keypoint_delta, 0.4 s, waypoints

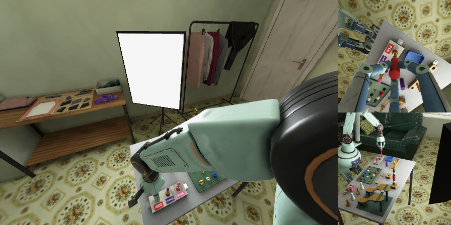R -64 560 192, 0 100 0, -41 0 91, 17, tips 0 -16 146, 14 8 146, -15 9 146. Base. Camera 709, 0 59 81, 100 0 0

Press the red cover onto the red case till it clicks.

R501505501494499514506499486t500508497i490494495m511494495 B500500500
